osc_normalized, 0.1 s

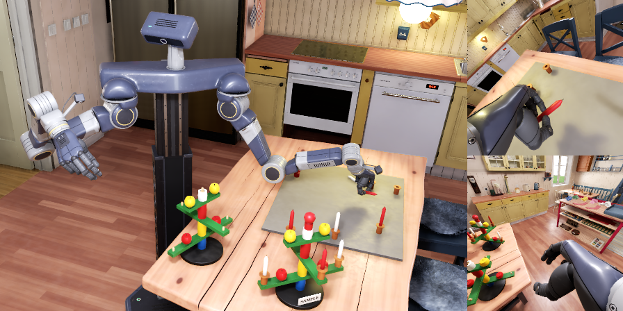R 460 -302 363, 0 58 -82, 100 0 0, 46, tips 15 16 125, 23 77 126, 6 78 126, -10 40 66, -21 39 59. L 297 709 57, 5 4 -100, 52 -86 0, 1, tips 18 -35 106, 18 -58 108, 6 -44 66, -10 -41 59, -22 -41 54. Base. Camera 1738 -255 1063, -85 24 -46, 25 97 4

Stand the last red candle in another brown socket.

[0.000, 0.000, 0.000, 0.000, 0.000, 0.000, 0.04, 0.000, 0.000, 0.000, 0.000, 0.000, 0.000, 0.000, 0.000, 0.000, 0.000, 0.000, 0.000, 0.000, 0.000, 0.000, 0.061, -0.043, 0.045, 0.036, -0.082, -0.062, 0.99, 0.000, 0.000, 0.000, 0.000, 0.000, 0.000, 0.000, 0.000, 0.000, 0.000, 0.000, 0.000, 0.000, 0.000, 0.000, 0.000, 0.000, 0.000]
